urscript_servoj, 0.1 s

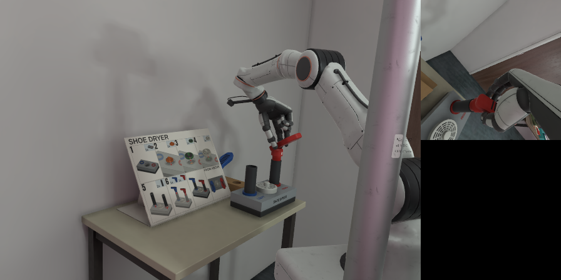R joints -8 45 56 -74 99 31, 756 -65 235, -32 -24 -92, 58 -81 1, 41, tips 21 35 177, 33 96 178, 9 98 178, -14 61 79, -31 59 72. Torso joints 466. Camera -451 497 481, 96 -22 -19, -22 -97 6
servoj([-0.1361, 0.7825, 0.9703, -1.2949, 1.7218, 0.5472])
rq_move(178)
set_thumb([0.021, 0.035, 0.177])
set_index([0.033, 0.096, 0.178])
set_middle([0.009, 0.098, 0.178])
set_ring([-0.014, 0.061, 0.079])
set_little([-0.031, 0.059, 0.072])
set_torso([0.466])

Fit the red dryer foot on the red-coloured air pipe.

servoj([-0.1368, 0.7858, 0.9765, -1.2914, 1.7128, 0.5593])
rq_move(206)
set_thumb([0.023, 0.059, 0.171])
set_index([0.032, 0.084, 0.175])
set_middle([0.008, 0.084, 0.174])
set_ring([-0.014, 0.062, 0.079])
set_little([-0.030, 0.059, 0.072])
